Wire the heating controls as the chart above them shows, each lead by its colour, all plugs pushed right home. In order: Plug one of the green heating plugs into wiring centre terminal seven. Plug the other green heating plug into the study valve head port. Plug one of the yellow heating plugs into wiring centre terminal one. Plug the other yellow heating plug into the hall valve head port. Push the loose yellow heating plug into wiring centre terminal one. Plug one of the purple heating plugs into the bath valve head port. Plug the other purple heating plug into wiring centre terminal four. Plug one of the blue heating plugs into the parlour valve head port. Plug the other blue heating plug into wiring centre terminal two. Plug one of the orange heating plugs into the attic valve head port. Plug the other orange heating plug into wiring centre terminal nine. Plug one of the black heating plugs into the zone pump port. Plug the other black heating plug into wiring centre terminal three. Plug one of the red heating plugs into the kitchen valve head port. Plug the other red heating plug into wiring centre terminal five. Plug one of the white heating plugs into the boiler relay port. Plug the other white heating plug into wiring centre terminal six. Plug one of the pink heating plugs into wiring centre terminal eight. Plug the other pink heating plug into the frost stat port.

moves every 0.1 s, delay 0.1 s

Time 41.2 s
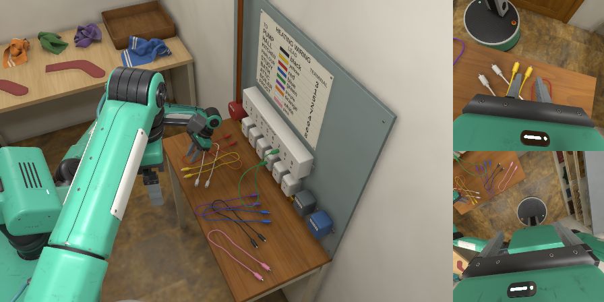C548 R466647362499600500516500401110e444623276 L459813517454584472449501586030e400735509

hold
L499499499
hold
hold
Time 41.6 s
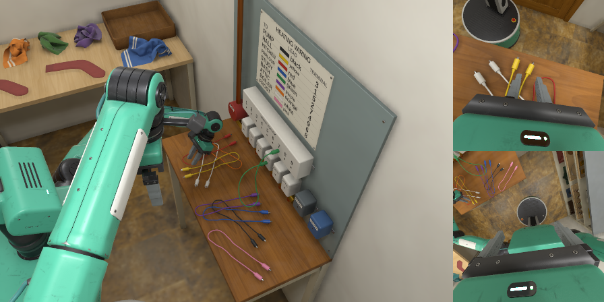C548 R466647362499600500516500401110e444623276 L459815517454585472449500586030e400736508

hold
L491506495498498503505
L483513491496497505500
L482518491496497505500
L486517493498498504500
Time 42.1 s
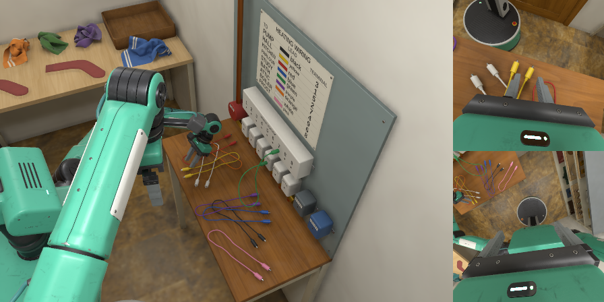C548 R466647362499600500516500401110e444623276 L455819515451581468447501585035e400737508

L491516494499499502500
L494514496e504505498
L498508498e506501499
Le504501499
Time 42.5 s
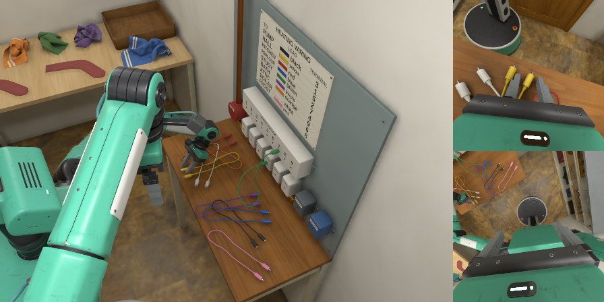C548 R466647362499600500516500401110e444623276 L452826513449579466445501584035e401739507

L499502499500500500465
hold
L500502497
hold
